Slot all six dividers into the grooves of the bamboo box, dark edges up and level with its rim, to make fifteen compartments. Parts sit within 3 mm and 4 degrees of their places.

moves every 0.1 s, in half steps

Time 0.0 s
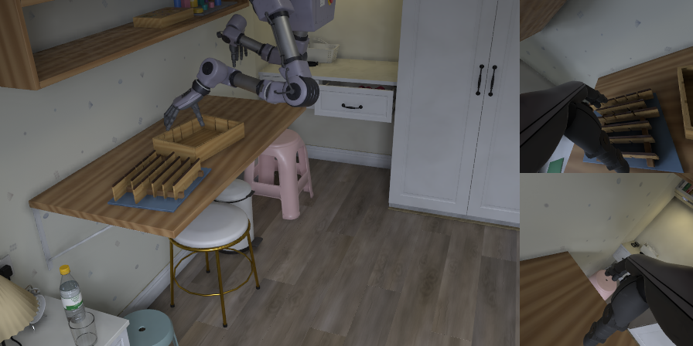C527 R466666879494600502500498600096t515488623i526605624m505606625r484606622l460602603e533647811 L429671689495600504599505512096t515512623i526395624m505394625r484394622l460398603e528635652

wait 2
Rr501490501l500498501
Rr504458494l505476507
Rr505437467l511447495
Rr503450447l512440467
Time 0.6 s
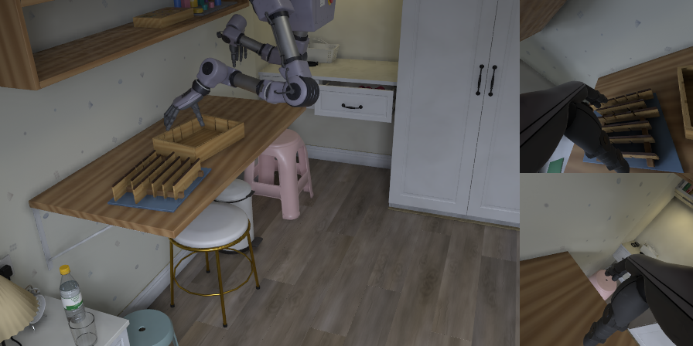C527 R466666879494600502500498600096t515488623i526605624m505606625r488561613l466573609e533647811 L429671689495600504599505512096t515512623i526395624m505394625r484394622l460398603e528635652

Rr501479458l507463454
Rr500497480l501491467
Rr500499493l499502485
Rr500500495l500501494
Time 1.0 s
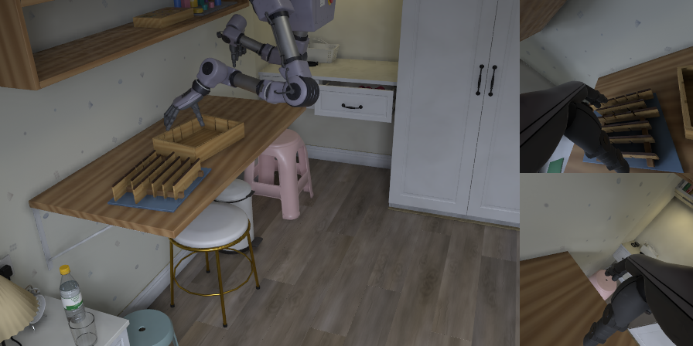C527 R466666879494600502500498600096t515488623i526605624m505606625r489540570l473537564e533647811 L429671689495600504599505512096t515512623i526395624m505394625r484394622l460398603e528635652

R506502498501496497500t500503501i500497501m500496500l500500496
R515508493502492493500t500507501i499493501m500493500
R527514487505486488500t500510501i499490501m500490500
R536518482506478486500t500511500i499490500m500490500
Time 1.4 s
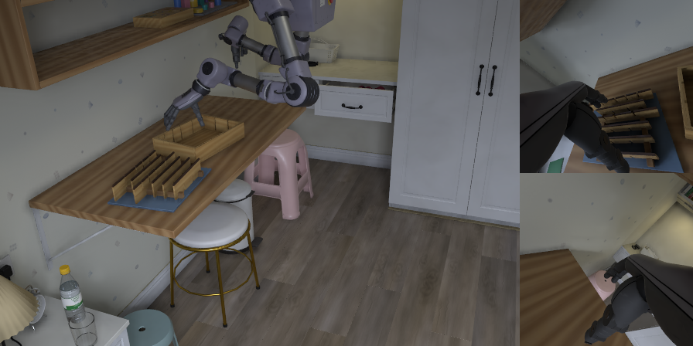C527 R469667878499600504494496600089t515495624i525598626m505599625r489540566l473538559e536648810 L429671689495600504599505512096t515512623i526395624m505394625r484394622l460398603e528635652

R543524478507474481500t500510500i499491500m500489500
R545524477508474479500t500510500i499490500m500489500
R545524477508474479500t500511500i499490500m500489500
R547526476508472480500t500511500i499490500m500489500
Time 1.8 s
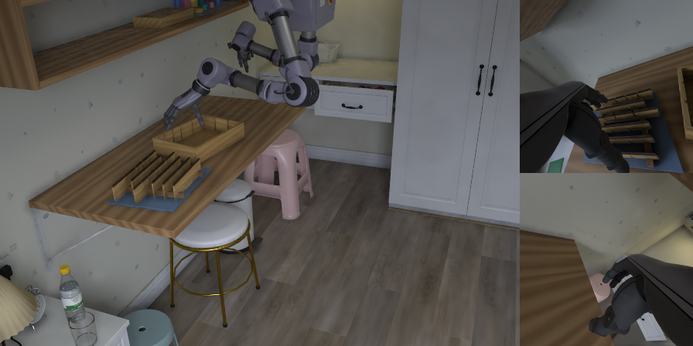C527 R479672873513599511473493596062t515508624i524585626m505585625r489540566l473538559e546650803 L429671689495600504599505512096t515512623i526395624m505394625r484394622l460398603e528635652

R547526476508472480500t500511500i499490500m500489500
R547526476506474479500t500510500i499490500m500489500
R545524477506474479500t500510500i499489500m500489500
R545526477508474479500t500509500i499489500m500489500
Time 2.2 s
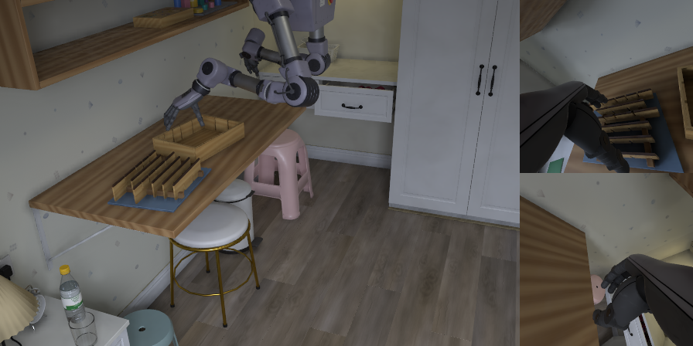C527 R490678869524595520453493588036t515521624i523572626m505571625r489540566l473538559e557650796 L429671689495600504599505512096t515512623i526395624m505394625r484394622l460398603e528635652

R547526476508474480500t500510500i499493500m500495500
R549526476508472480500t500505500i499494499m500495500
R549526476506472479500t500504500m500497500
R547526476506474479500t500500499m500499500
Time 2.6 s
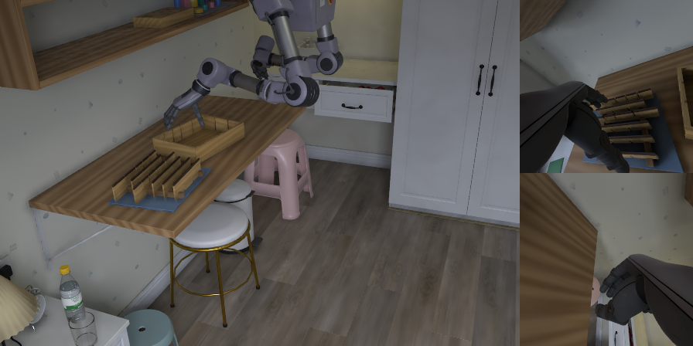C527 R501683864533589532435497576019t515529624i522563625m505563626r489540566l473538559e569647789 L429671689495600504599505512096t515512623i526395624m505394625r484394622l460398603e528635652

R545524477508474480500t501511497i499494499m500495498r500500498l500500499
R545524477508474480500t500501500i500499500m500499500r500501500l500499500
R540522481505478484500t500503500i500499500m500498499
R529516486505484488500t501511496i500495498m500493497r500500498l500500498
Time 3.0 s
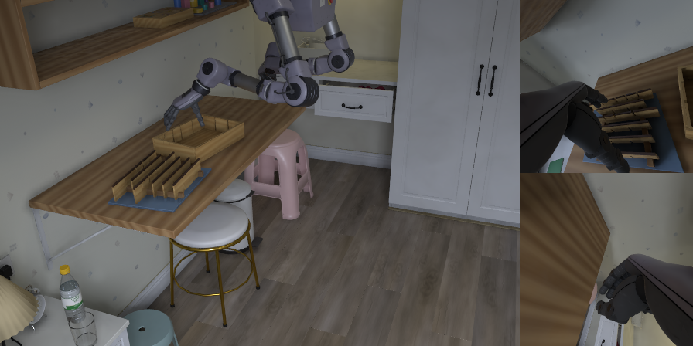C527 R510688860538582543422503563012t515533624i522560625m505561625r489540566l473537559e579643782 L429671689495600504599505512096t515512623i526395624m505394625r484394622l460398603e528635652

R517508493502490493500t500499500i500501500m500500501r500499500l500501500
Rt499495502i500503501m500503502
Rt499492503m500505502
Rl500500501
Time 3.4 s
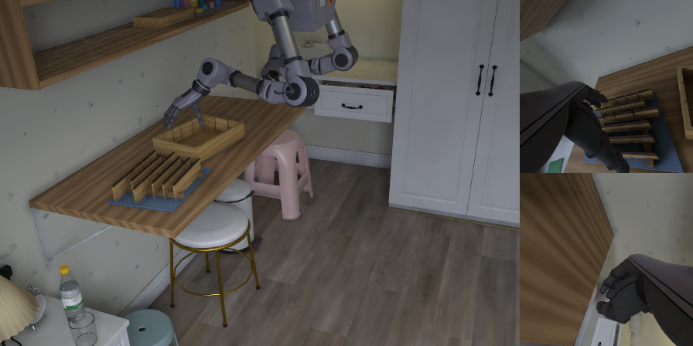C527 R512689859539580546420505559014t515532624i522561625m505561625r489539566l473538559e582642781 L429671689495600504599505512096t515512623i526395624m505394625r484394622l460398603e528635652

hold
B500502501
B501506502
B503513504
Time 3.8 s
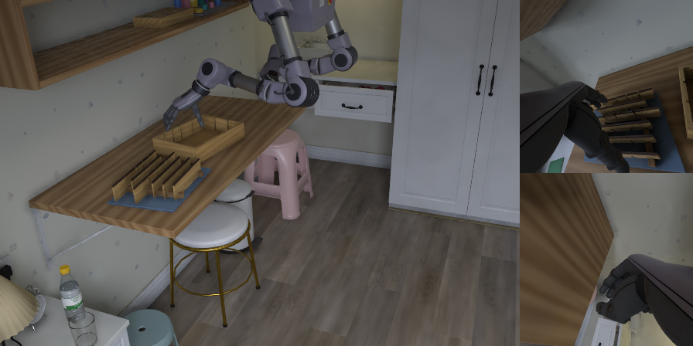C527 R512689858539580546420505559015t515532624i522562625m505562625r489539566l473538560e581642781 L429671688495600504599505513096t515512623i526395624m505394625r484394622l460398603e528635651

B504520506
B505526509
R499502498 B506532511
B505538512
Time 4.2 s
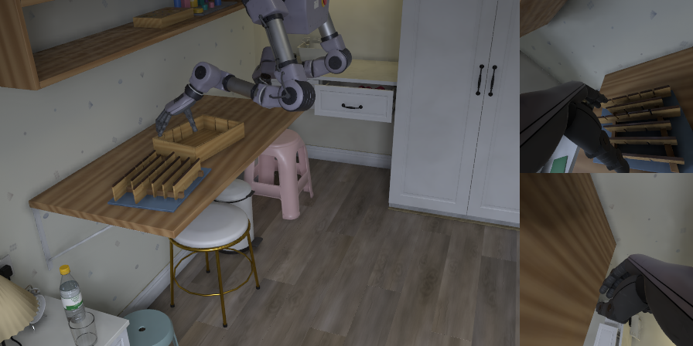C527 R501689847538580547418505557015t515532624i522562625m505562625r489539566l473538560e574642773 L423671674494600504599505516096t515512623i526395624m505394625r484394622l460398603e524635642

B503545514
B502549516
B502553518
B503557519
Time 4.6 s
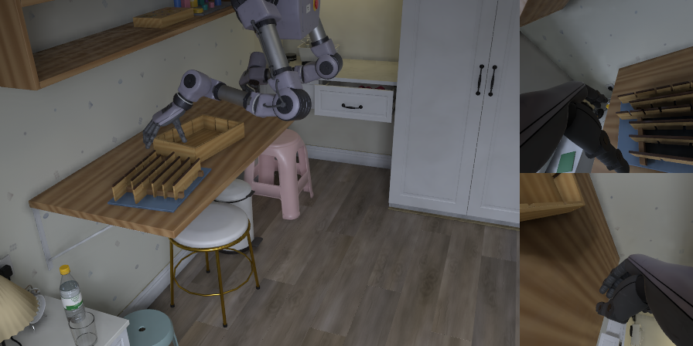C527 R486689825535580548415505553015t515532624i522562625m505562625r489539566l473538560e563642756 L417671649494600504598505521096t515512623i526395624m505394625r484394622l460398603e520635623

B505561520
B506565521
B507567522
B508570523
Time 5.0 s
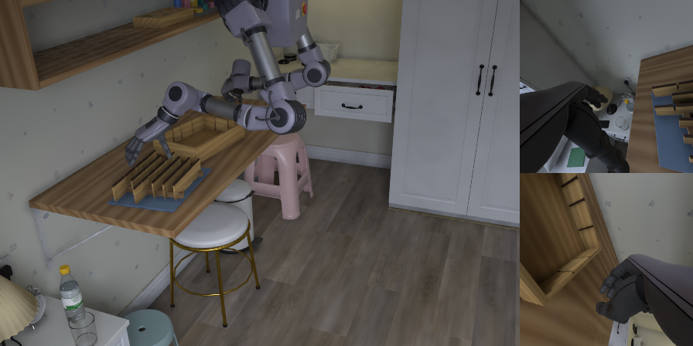C527 R467689796532580551412505547015t515532624i522562625m505562625r489539566l473538560e549642733 L410671616494600504596505527096t515512623i526395624m505394625r484394622l460398603e514635597

B510571523
B512571523
R500500500 B512571523
B512571523
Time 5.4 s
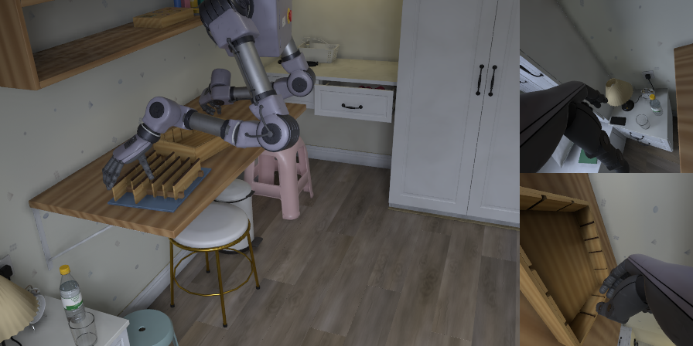C527 R446689764528580553409505541015t515532624i522562625m505562625r489539566l473538560e533642707 L402671580494600503594505534096t515512623i526395624m505394625r484394622l460398603e508635569

B513571523
B513569523
B512567523
B511565522
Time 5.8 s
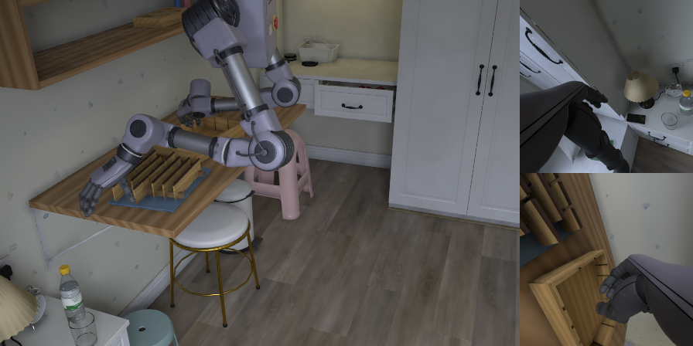C527 R428689732525580555406505534015t515532624i522562625m505562625r489539566l473538560e518642681 L397671546494600503592505540096t515512623i526395624m505394625r484394622l460398603e503635542

B511562520
B510557518
B509552517
B509549517
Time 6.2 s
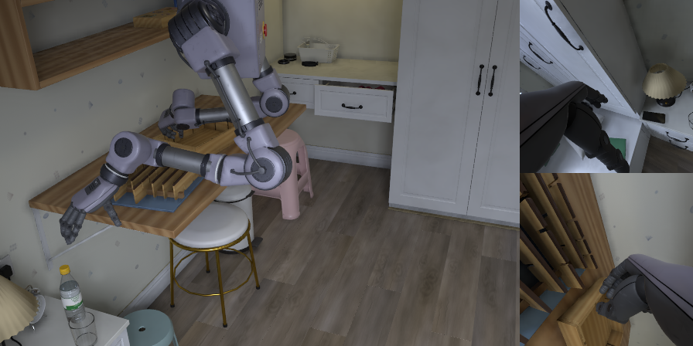C527 R416689705522580556405505529015t515532624i522562625m505562625r489539566l473538560e508642658 L395671518493600502589505545096t515512623i526395624m505394625r484394622l460398603e500635518

B508544515
B507538512
B506532510
B505526509
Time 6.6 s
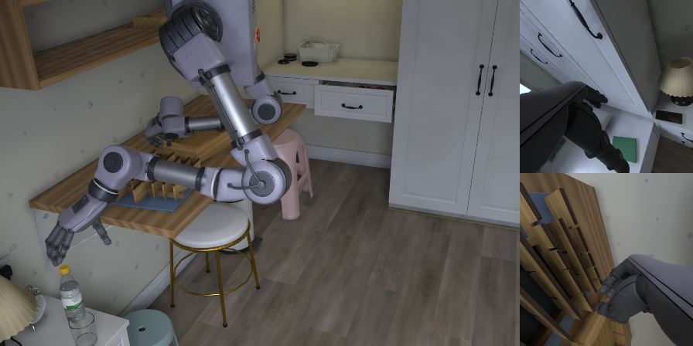C527 R408689687519580557404505526015t515532624i522562625m505562625r489539566l473538560e501642642 L393671498493600502587505548096t515512623i526395624m505394625r484394622l460398603e499635502

B504519507
B503513504
B501507502
hold
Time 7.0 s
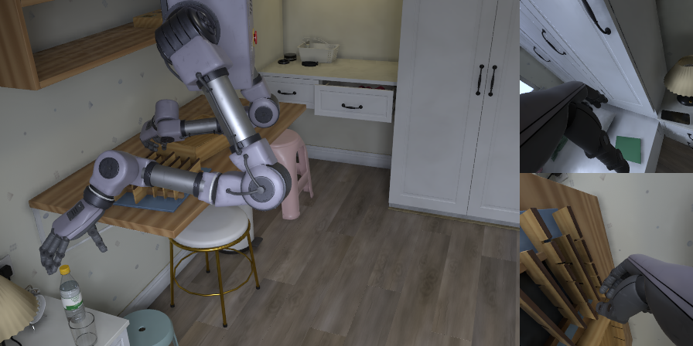C527 R406689681519580557403505525015t515532624i522562625m505562625r489539566l473538560e499642637 L393671493493600502587505549096t515512623i526395624m505394625r484394622l460398603e499635496

hold
hold
hold
hold
R498502501
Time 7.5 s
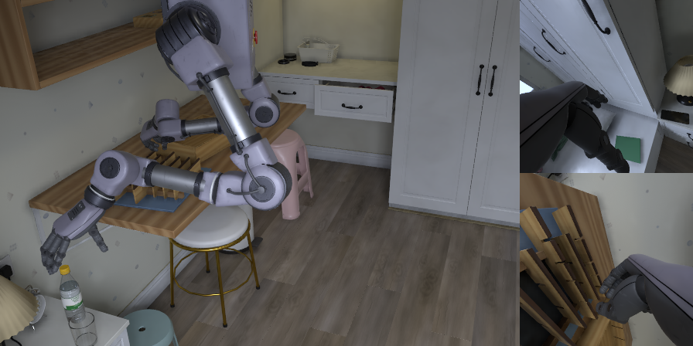C527 R406689682519580557403505525015t515532624i522562625m505562625r489539566l473538560e499642637 L394671493493600502587505549096t515512623i526395624m505394625r484394622l460398603e499635497

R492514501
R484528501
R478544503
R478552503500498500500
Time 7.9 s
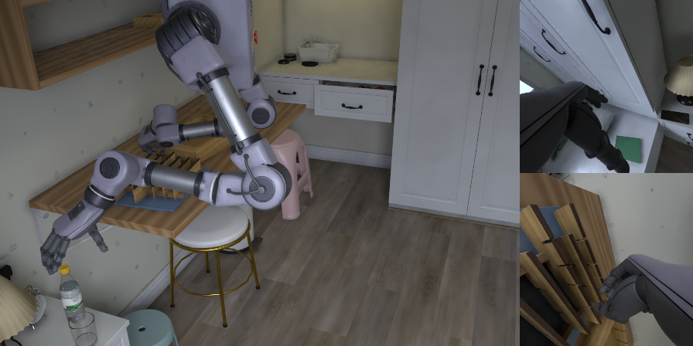C527 R403694682519580557403505525015t515532624i522562625m505562625r489539566l473538560e496644638 L394671493493600502587505549096t515512623i526395624m505394625r484394622l460398603e499635497

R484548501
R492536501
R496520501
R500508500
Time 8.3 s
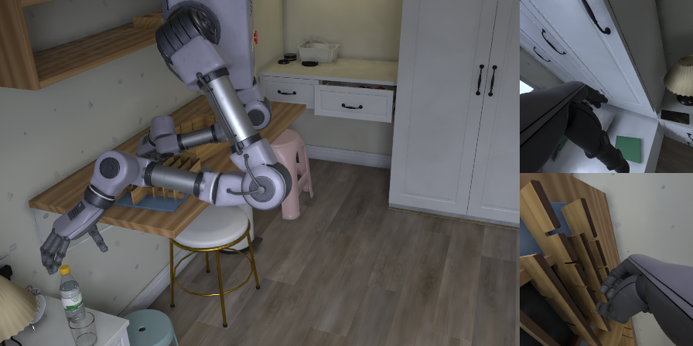C527 R400702682519580557403505524015t515532624i522562625m505562625r489539566l473538560e493645639 L394671493493600502587505549096t515512623i526395624m505394625r484394622l460398603e499635497

hold
hold
R495498485
R491498471
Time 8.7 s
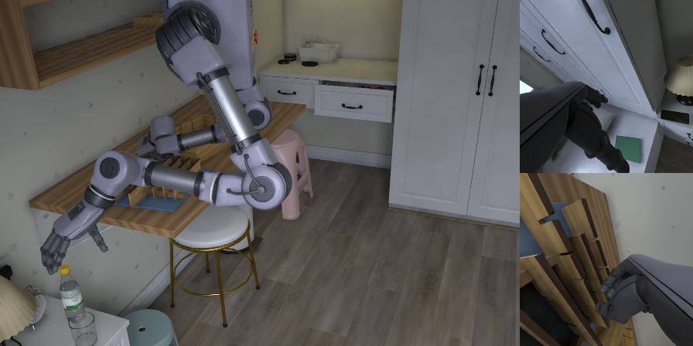C527 R400703681518580557403505524015t515532624i522562625m505562625r489539566l473538560e492645637 L394671493493600502587505549096t515512623i526395624m505394625r484394622l460398603e499635497

R489500466
R490500470
R494500481
hold
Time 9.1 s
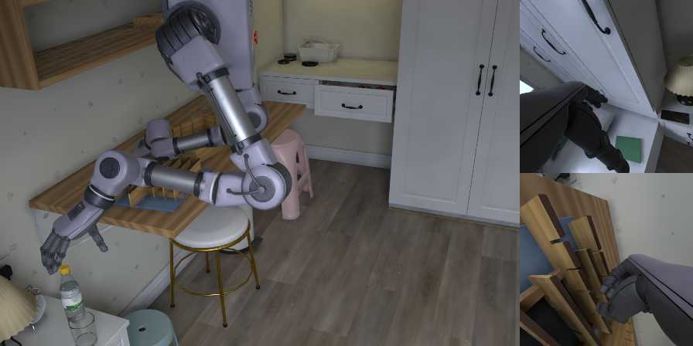C527 R398703675518580557403505524015t515532624i522562625m505562625r489539566l473538560e490645631 L393671493493600502587505549096t515512623i526395624m505394625r484394622l460398603e499635497

hold
hold
R500518500
R501536502
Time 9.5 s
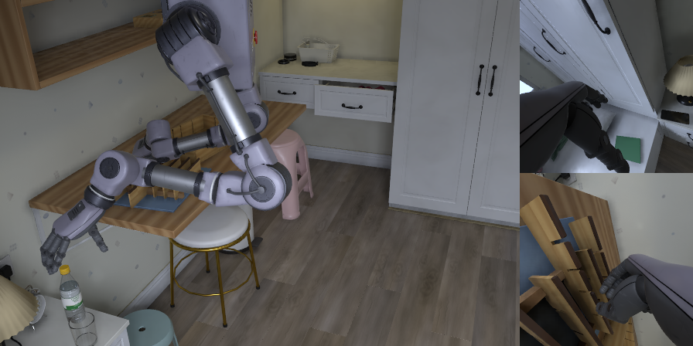C527 R398704675518580557403505524015t515532624i522562625m505562625r489539566l473538560e490645631 L394671493493600502587505549096t515512623i526395624m505394625r484394622l460398603e499635497

R501542502
R501538502
R500522500
R500508500
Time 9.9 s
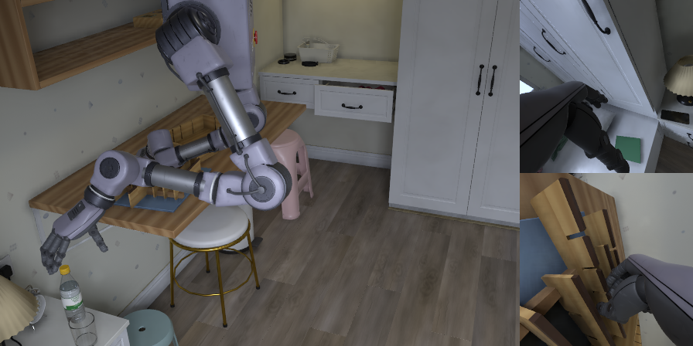C527 R398711675519580557403505524015t515532624i522562625m505562625r489539566l473538560e489646633 L394671493493600502587505549096t515512623i526395624m505394625r484394622l460398603e499635497

hold
hold
Rt500502500i500499500m500499500
Rt500505500i500496500m500495500
Rt500506500i500495500
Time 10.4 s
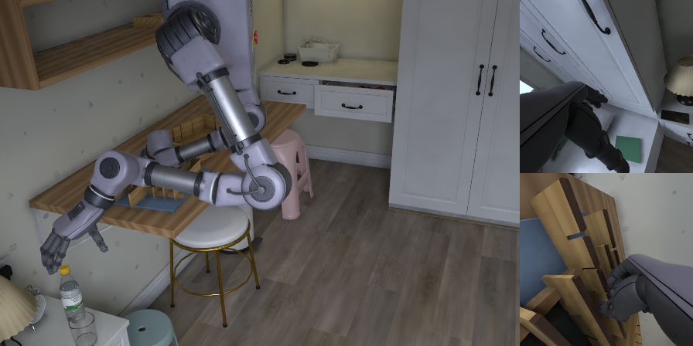C527 R398711675518580557403505524012t515534624i522560625m505560625r489539566l473538560e489646633 L394671493493600502587505549096t515512623i526395624m505394625r484394622l460398603e499635497

Rt500505500i500495500m500495500
Rt500505500i500495500m500495500
Rt500505500i499495500m500495500
Rt500501499i500498499m500499499
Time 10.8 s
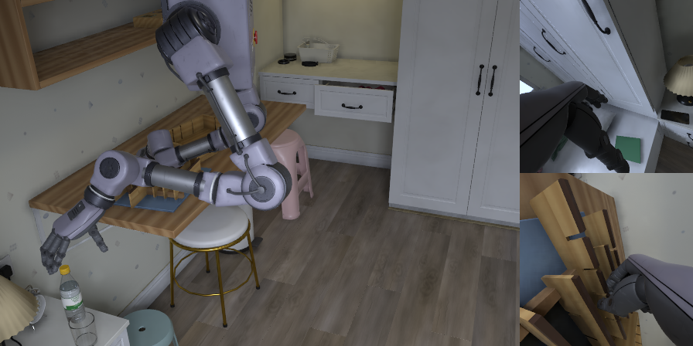C527 R398711675518580557403505524002t515538625i521556626m505554626r489539566l473538560e489646633 L393671493493600502587505549096t515512623i526395624m505394625r484394622l460398603e499635497

Rt502514495i499493497m500494497r500501499l500500499
Rt503527487i499487494m500489493r500500497l500500497
Rt505534482i499482492m500485491
Rm500485491r500500497l500500498
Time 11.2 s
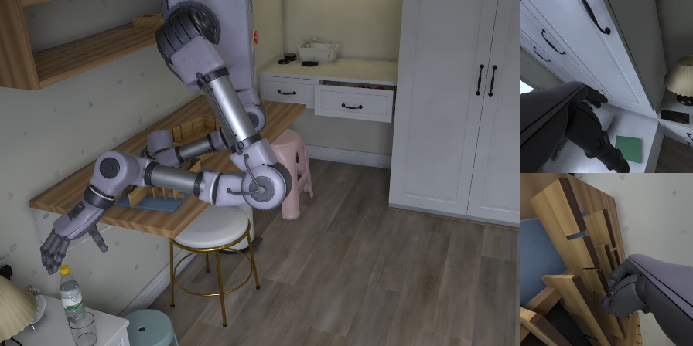C527 R398712675518580557403505524000t515541624i521555625m505554625r489540563l473538557e489646633 L394671493493600502587505549096t515512623i526395624m505394625r484394622l460398603e499635497

Rt505532483m500484491r500500497l500500498
Rt506531483i499482491l500498498
hold
Rl500499499
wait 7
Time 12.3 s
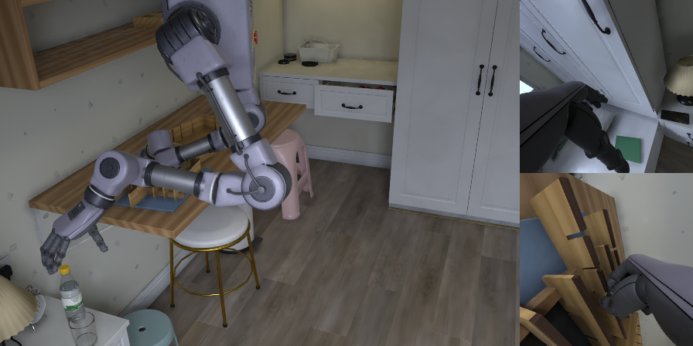C527 R398711675518580557403505524000t515541624i521555625m505554625r489540560l473536555e489646633 L394671493493600502587505549096t515512623i526395624m505394625r484394622l460398603e499635497

R500476500
R500448500
R500424500
R500412500
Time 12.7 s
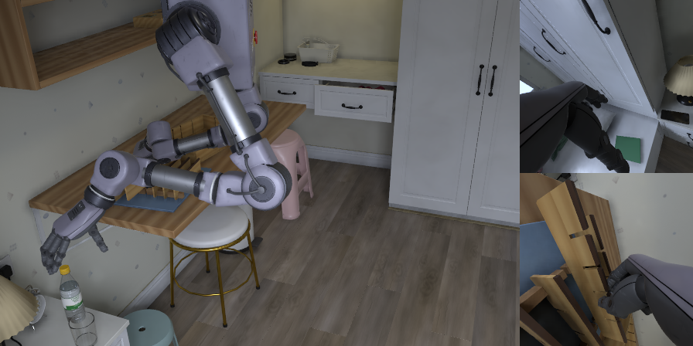C527 R398702675518580557403505524000t516541624i521555625m505553625r489540560l473536555e491645631 L394671493493600502587505549096t515512623i526395624m505394625r484394622l460398603e499635497

R500418500
R500438500
R500464500
hold
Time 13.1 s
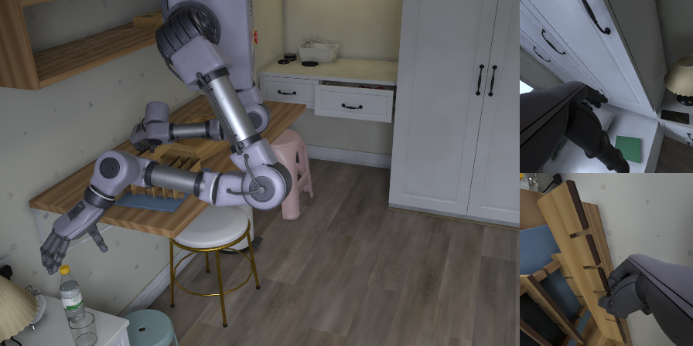C527 R398688675518580557403505524000t516541624i521555625m505554625r489540560l473536555e492645628 L394671493493600502587505549096t515512623i526395624m505394625r484394622l460398603e499635497

hold
hold
R504498520
R512498542500502500500
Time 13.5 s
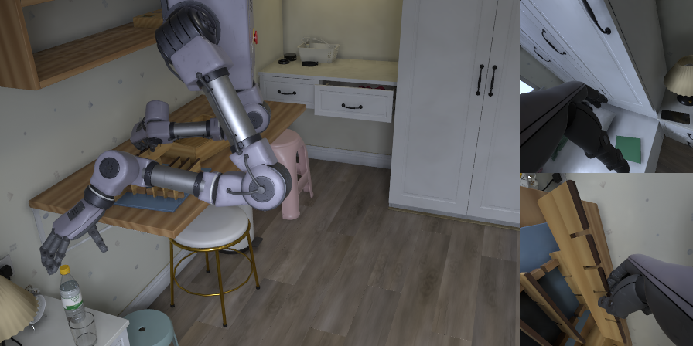C527 R399688678518580557403505524000t516541624i521555625m505554625r489540560l473536555e492645630 L393671493493600502587505549096t515512623i526395624m505394625r484394622l460398603e499635497

R519498572500504500500
R522500588500506500500
R525500597501506502500
R526500599501506502500
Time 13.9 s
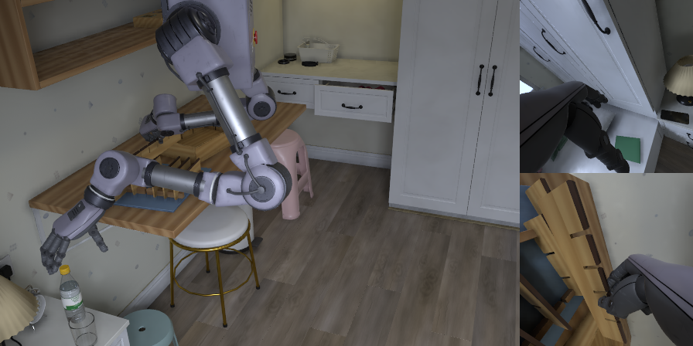C527 R404688697520580556404505528000t516541624i521555625m505554625r489540560l473536555e497642653 L393671493493600502587505549096t515512623i526395624m505394625r484394622l460398603e499635496

R526500601500508500500
R526498601500508500500
R526498599503506501500
R526498599503506501500
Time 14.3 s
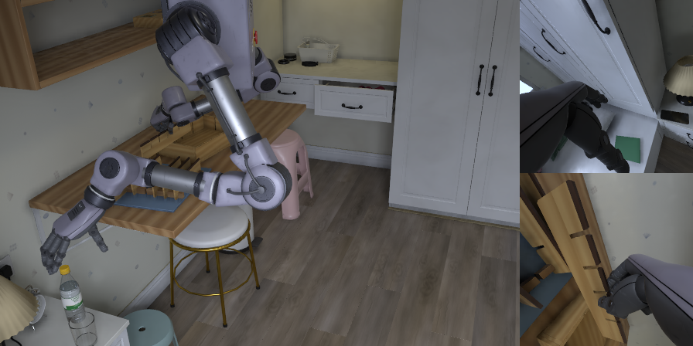C527 R409688719523580555406504533000t516541624i521555625m505554625r489540560l473536555e500629683 L394671493493600502587505549096t515512623i526395624m505394625r484394622l460398603e499634496

R526498599500506500500
R526498601500506500500
R526498601500506500500
R526500599501506502500
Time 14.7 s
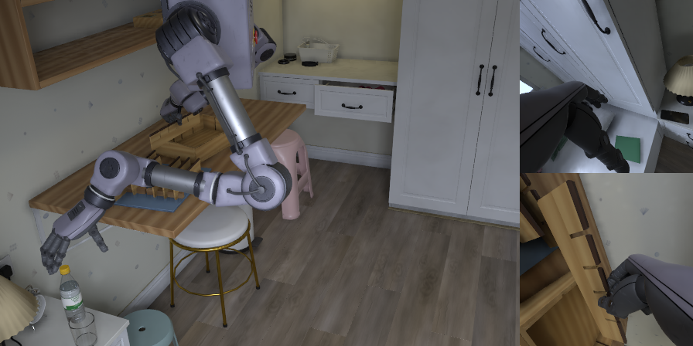C527 R414688738525580554407504537000t516541623i521555625m505554625r489540560l473536555e497609704 L394671493493600502587505549096t515512623i526395624m505394625r484394622l460398603e499634496

R523498598501506502500
R526500601500506500500
R526500599500506500500
R525502597501506502500
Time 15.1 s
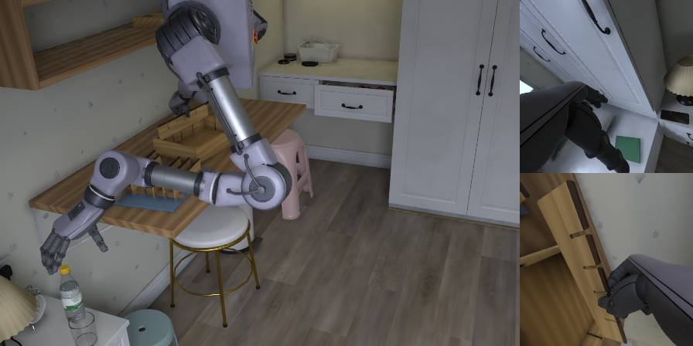C527 R420688759527580553409504541000t516541623i521555625m505554625r489540560l473536555e491594715 L394671493493600502587505549096t515512623i526395624m505394625r484394622l460398603e499635496

R523508589501506502500
R522516581502504499500
R517526558502504499500
R508530531
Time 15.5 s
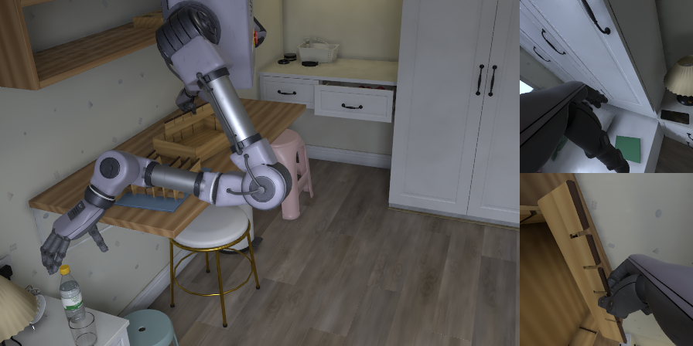C527 R424692777529580552411503545000t516541623i521555625m505554625r489540560l473536555e489600713 L394671493493600502587505549096t515512623i526395624m505394625r484394622l460398603e499635497

R501522510
R500508500
R500502500
hold
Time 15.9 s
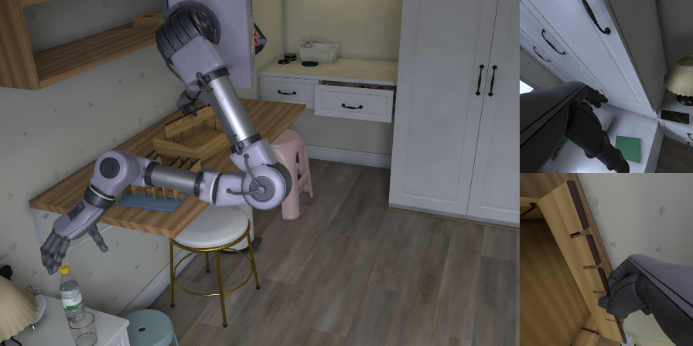C527 R425694778529580552411503545000t516541623i521555625m505554625r489540560l473536555e489605711 L394671493493600502587505549096t515512623i526395624m505394625r484394622l460398603e499635497

hold
R500504500
R502512499499500503500
R502518499
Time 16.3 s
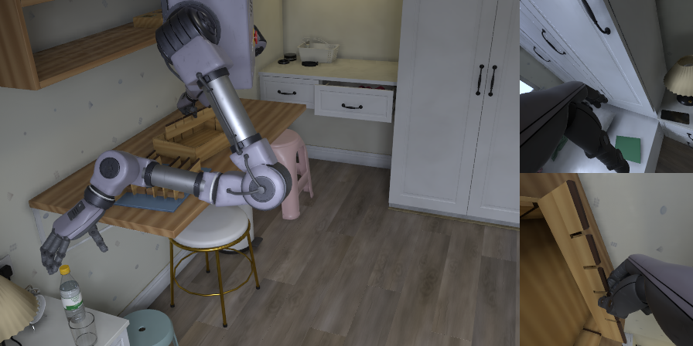C527 R425696778528581552411502545000t516541623i521555625m505554625r489540560l473536555e489606710 L394671493493600502587505549096t515512623i526395624m505394625r484394622l460398603e499635497

R500520500
R500514500
R500506500
hold
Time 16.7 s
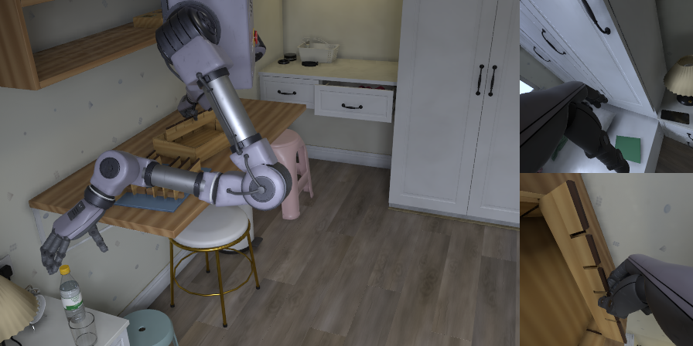C527 R425698778528581552411502545000t516541623i521555625m505554625r489540560l473536555e489610707 L394671493493600502587505549096t515512623i526395624m505394625r484394622l460398603e499635497

hold
R500516500
R500534500
R499548498
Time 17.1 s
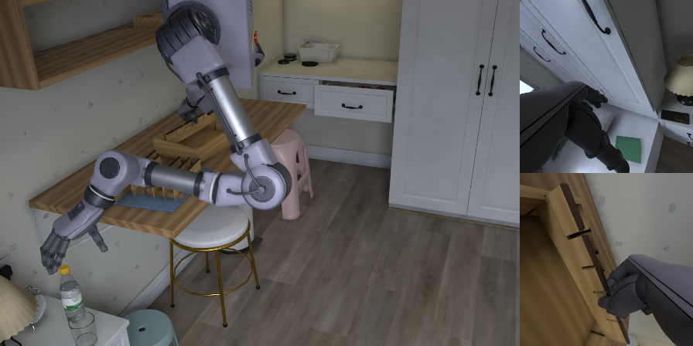C527 R424702778528581552410502545000t516541623i521555625m505553625r489540560l473536555e487615705 L394671493493600502587505549096t515512623i526395624m505394625r484394622l460398603e499635497

R501550502
R498544501
R500538500
R500522500
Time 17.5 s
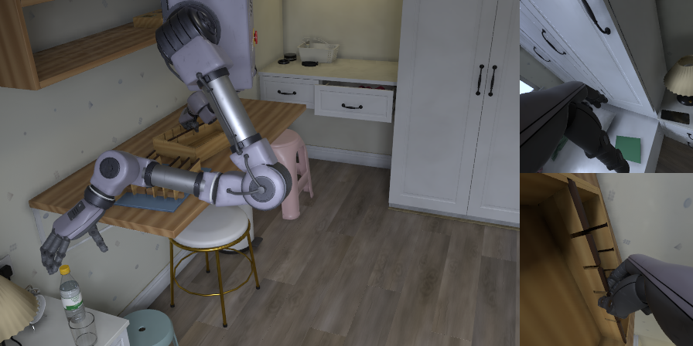C527 R425712778528581552411502545000t515541623i521555625m505553625r489540560l473536555e481624698 L394671493493600502587505549096t515512623i526395624m505394625r484394622l460398603e499635497

hold
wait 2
Rt503517493i499491496m500492496
Rt501500500i500499500m500499500
Rt500499500i500501500m500501500
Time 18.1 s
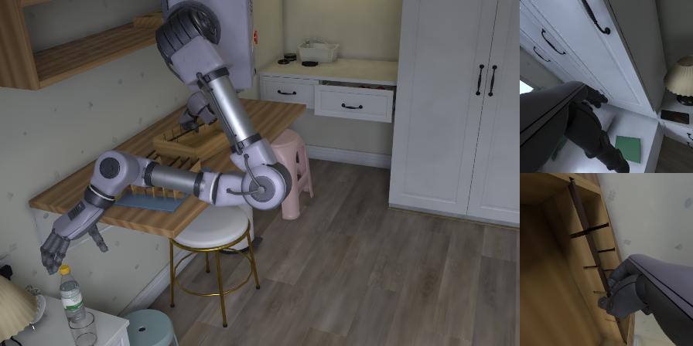C527 R425712778528581552410502544000t515539624i521556625m505554625r489540560l473536555e480625698 L394671493493600502587505549096t515512623i526395624m505394625r484394622l460398603e499635497

hold
Rt500500499i500501500m500501500
R500496500i500501500m500501500
R500476500t500496500i500505500m500505500
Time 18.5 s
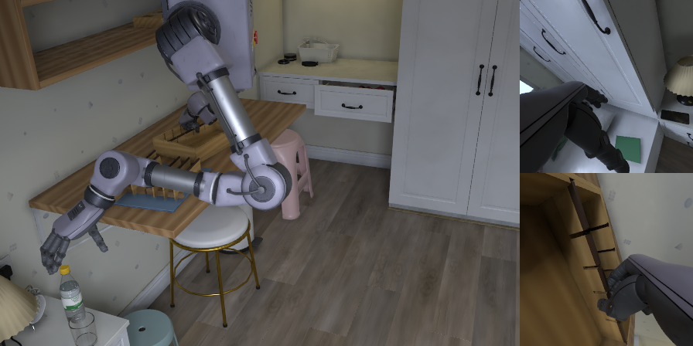C527 R425712778528581552411502545004t515538623i521558625m505556625r489540560l473536555e480624698 L394671493493600502587505549096t515512623i526395624m505394625r484394622l460398603e499635497

R499456498t500494501i501506500m500506500r500500503l500500502
R490442482500498500500i500504500r500500504l500501504
R480442456500496500500i500501500r500500504
R467458431500496500500
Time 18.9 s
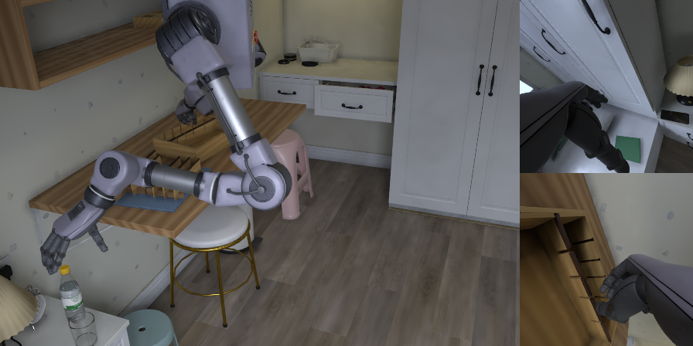C527 R422700772527581553410502543015t515532624i522562625m505561625r489540565l473537558e489614705 L394671493493600502587505549096t515512623i526395624m505394625r484394622l460398603e499635496

R460478414499494498500r500500502l500500501
R455492405499494498500l500500501
R454496403500494500500
R454498402498494501500
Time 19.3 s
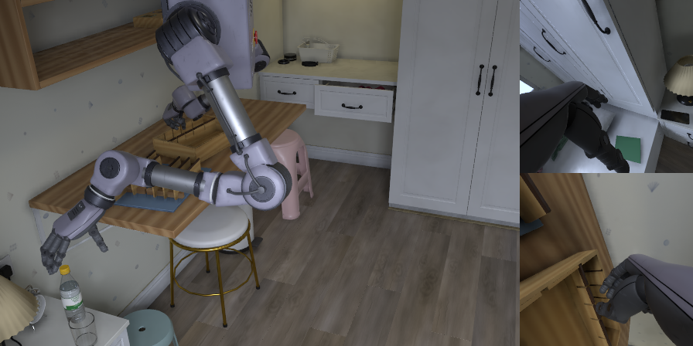C527 R412698751524581554408502539015t515532624i522562625m505561625r489540566l473537559e492617701 L394671493493600502587505549096t515512623i526395624m505394625r484394622l460398603e499635497

R455498405499492498500
R452498404499492498500
R452498404498494501500
R455498405498494501500
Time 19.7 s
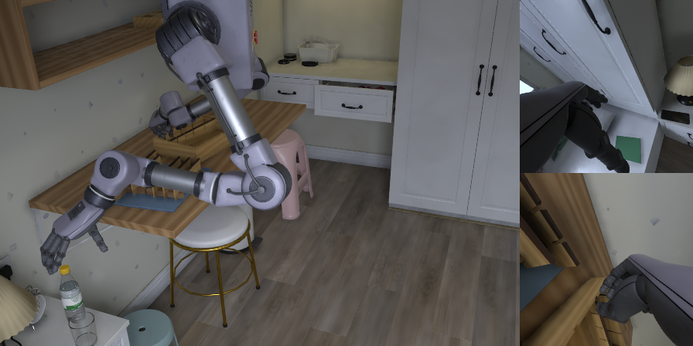C527 R402697730522581554406503534015t515532624i522562625m505561625r489540566l473537559e491629689 L394671493493600502587505549096t515512623i526395624m505394625r484394622l460398603e499635497

R455498405500492500500
R455498405499492498500
R453498406499494498500
R453498406500494500500
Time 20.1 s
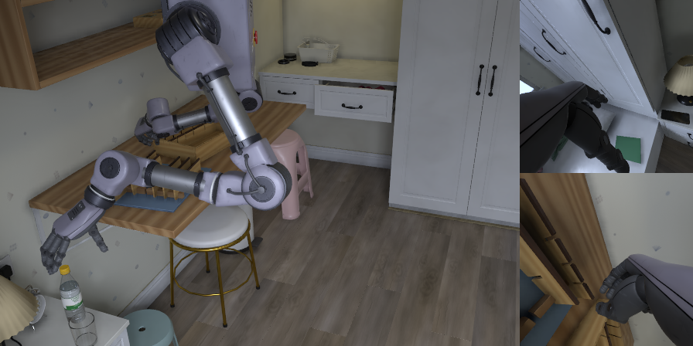C527 R392696710520581556404503529015t515532624i522562625m505561625r489540566l473537559e486641670 L394671493493600502587505549096t515512623i526395624m505394625r484394622l460398603e499635497

R455502405498494501500
R460508414498494501500
R462512422500494500500
R473522443500496500500
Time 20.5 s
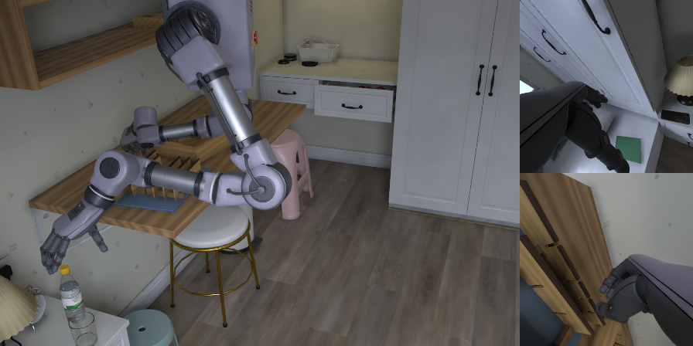C527 R383698692517581556403503525015t515532624i522562625m505561625r489540566l473537559e478648650 L394671493493600502587505549096t515512623i526395624m505394625r484394622l460398603e499635497

R482526464
R493518485500498500500
R496506495
hold
hold
